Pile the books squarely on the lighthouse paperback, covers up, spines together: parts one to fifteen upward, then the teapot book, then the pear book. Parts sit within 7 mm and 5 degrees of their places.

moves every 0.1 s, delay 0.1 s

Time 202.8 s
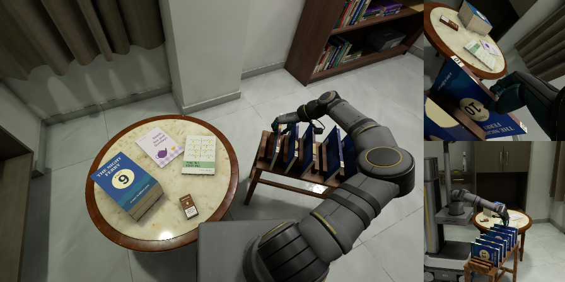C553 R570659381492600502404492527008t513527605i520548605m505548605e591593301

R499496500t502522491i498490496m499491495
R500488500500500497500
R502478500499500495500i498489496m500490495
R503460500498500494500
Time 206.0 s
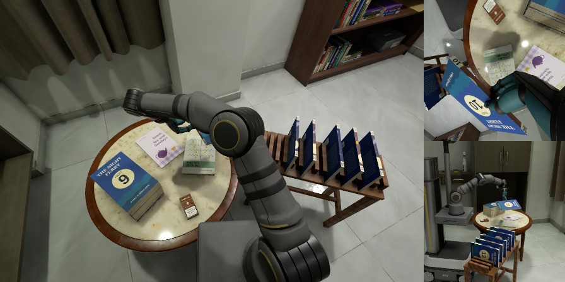C553 R483631367586518548484598492006t513529604i519547605m506547604e511576312

R473493478505492489500
R485496487503495494500m498492497
R494497494
hold
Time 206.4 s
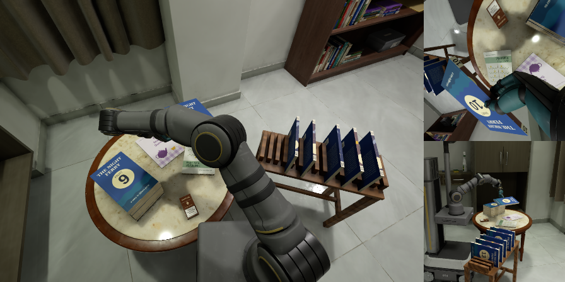C553 R476629362583507555494600496006t513529604i519547605m505547604e505577309

hold
hold
hold
hold
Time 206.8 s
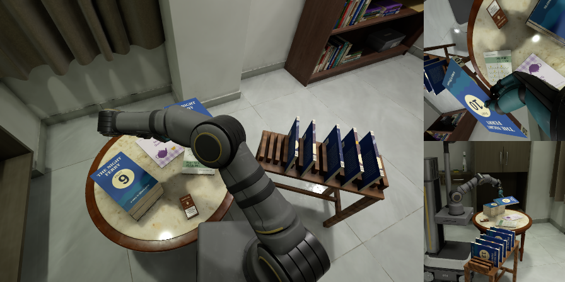C553 R476628362583507555494600496006t513529604i519547605m505547604e505577309

R502499501
hold
hold
hold
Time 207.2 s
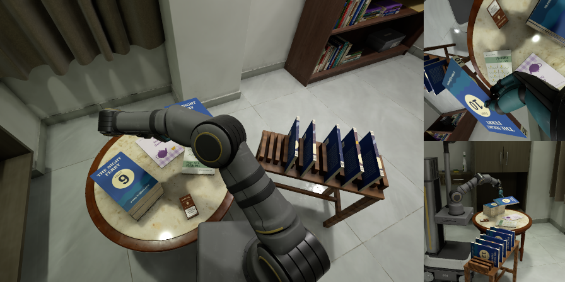C553 R476628362583507555494600496006t513529604i519547605m505547604e506577309

hold
Rt501521491m500493497 B499503504
B495511516
B490523534
B485535551
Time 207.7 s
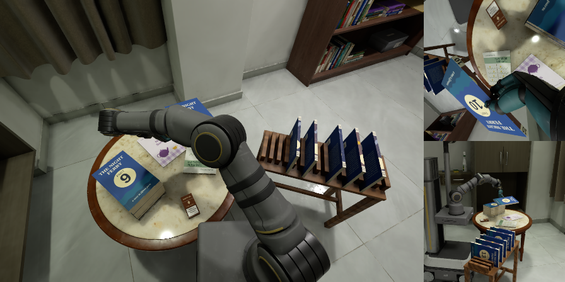C553 R476629362583508555494600496006t513529604i519547605m505547605e505577309

B482543563
B480546568
B480546568
B482542562
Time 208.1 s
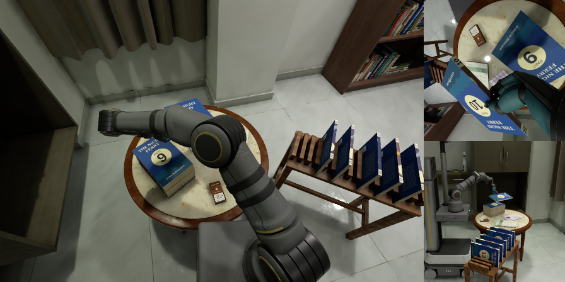C553 R476629362583507555494600496006t513529604i519547605m505547605e502577307

B485534551
B490523535
B496511517
hold
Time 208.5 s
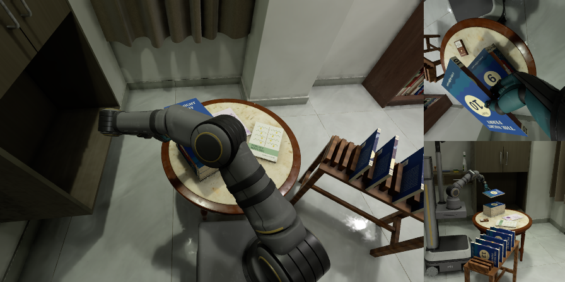C553 R476628362583507555494600496006t513529604i519547605m505547605e506577309

hold
hold
hold
hold
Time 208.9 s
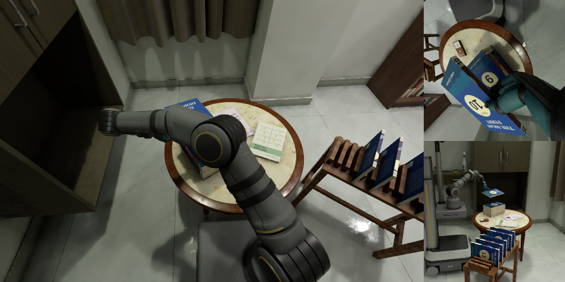C553 R476628362583507555494600496006t513529604i519547605m505547605e506577309

hold
hold
R501508500
R501518501
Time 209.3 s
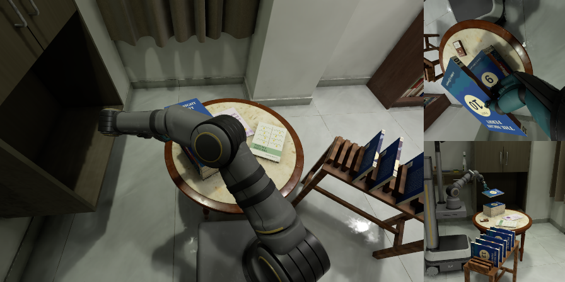C553 R476628362583507555494600496006t513529604i519547605m505547605e506577309

R501536501499501499500
R501548501
R502556501498502498500
R502554501
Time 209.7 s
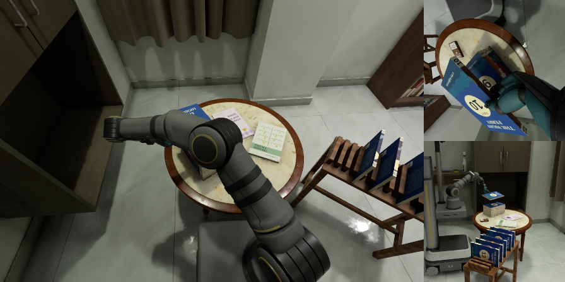C553 R476638362584507554495600495006t513529604i519547605m505547605e504582311

R501547500t500522491i499491497
R500538500501500501500
R500528499
R500520500502500501500
